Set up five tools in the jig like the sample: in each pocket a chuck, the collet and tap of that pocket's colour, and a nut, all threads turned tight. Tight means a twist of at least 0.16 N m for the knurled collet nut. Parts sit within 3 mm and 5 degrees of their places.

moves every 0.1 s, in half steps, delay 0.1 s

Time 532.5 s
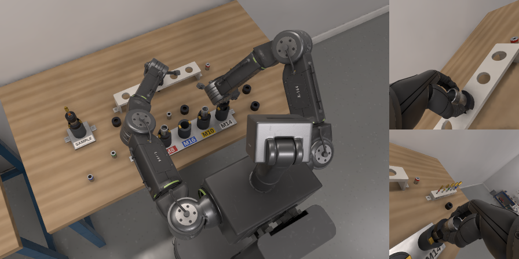C563 R543784428501600502565498576018t515522605i521554606m505552605r492536547l482535543e577684410 L475792460501600500523500403023t513480605i520444606m505445605r491466556l482467550e467727365

R502530496 Lt500496499i500502499m500501499
R502520496t502527490m499489495 Lt501486496i499506498m500505497r500500498l501500498
R499512497 Lt502476492i498511496m500510495
R499506497 Lt503473490i498513496m499512495r500500497
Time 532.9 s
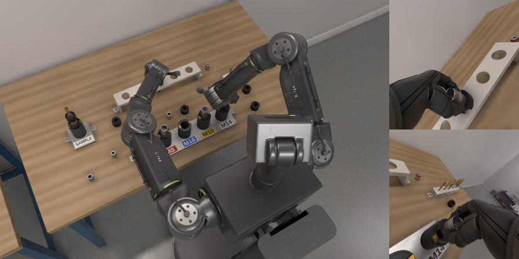C563 R543788428501600502565498576018t514522605i521554606m505552605r492536547l482535543e576688412 L475792459500600500523500403020t513478604i520445605m505446604r491466554l482467549e467727365

R499502497 Li498514495m499512495l501500498
Lr500500498
Lr500500498l500500498
Lr500500498l500500498
hold
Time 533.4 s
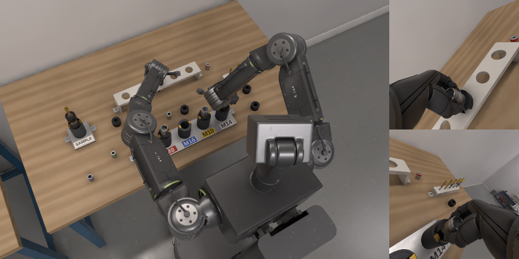C563 R543789428501600502565498576018t513522605i521554606m505552605r492536547l482535543e576689412 L475792459500600500523500403019t513478604i520445605m504446604r492467551l482467546e468728365

R499498497t502515496i498491497m500494497 L500490496r500500498l500500498
Rt500501500i500499500m500499500 L500474496
Rt500499500i500501500m500501500 L500450496
Rt501499500i500501500m500501500e499504502 L500424496t502474490r500499498l500499499e495456497
R500484496t501499500i500502500m500502500 L501408494
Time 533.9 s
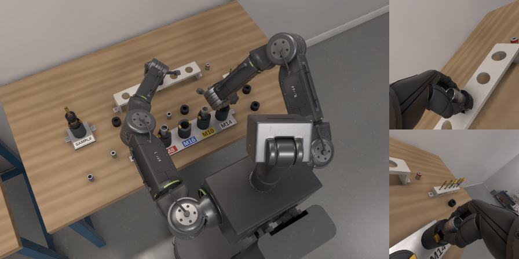C563 R543789428501600502565498576022t512520605i521556606m504553606r492536547l482535543e576689412 L475788460500600500523500403019t513478604i520445605m504446605r492467549l482467544e466724364

R500462496t501498500i500502500m500502500 L501398494
R504438500500492500500t500493499i500507499m500509499r500499501l500499502 L505400489500506500500
R511420505500476500500t500491499i499510499m500514498r500498505l500499504 L513406475500520500500
R523416516500454500500t499494500m501511499r500499504e579442477 L523420455500536500500
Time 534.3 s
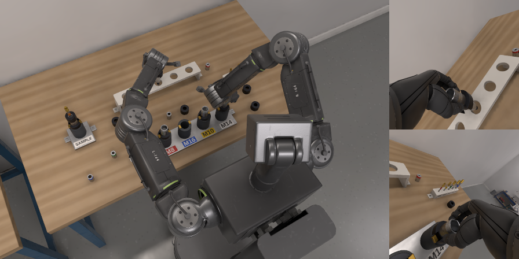C563 R543783428501600502563498578031t513516604i521561606m504560605r492536547l482534544e581684411 L475774459500600500522500402019t512478604i520445605m504446605r492466548l482466544e463715362

R538426531500436500500i499504500m501505500r500499503e614456484 L532436438500546500500
R552442544500426500500r500499504l501499503e653490499 L540452426500552500500
R562460554500420500500r500499504e684532508 L543464419500552500500
R568472561500418500500m500499500e701568506 L547474416500554500500
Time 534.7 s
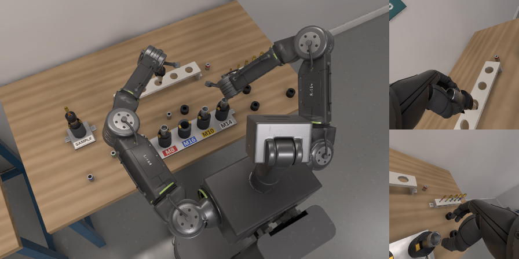C563 R549771434500600501533499595043t512511605i520567605m505568605r492534553l482533548e603680409 L480764450500600500497500400019t512478604i520445605m504446605r492466548l482466544e454710354

R569480562500418500500l500500502e701592492 L547480416498554499500
R569484562500418500500r500500501e690608475 L546484414498554499500
R569488562502416501500e668618462 L545486411498552499500
R568492564503416499500e642622455 L545490411498552499500
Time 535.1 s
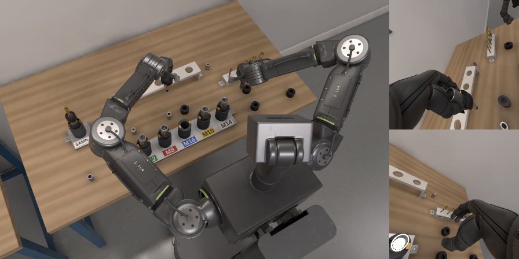C563 R560768444499600499487500599043t512511605i520567605m505567605r492534555l482533550e635695407 L487762437499600500468500405019t512478604i520445605m504446605r492466548l482466544e446710346

R570494565503416499500e611614453 L545492411498554499500
R572496566503418499500e579600459 L546496414498554499500
R573498568502418501500e551578470 L546498414499554497500
R574498567502416501500e529558483 L544502413499554497500
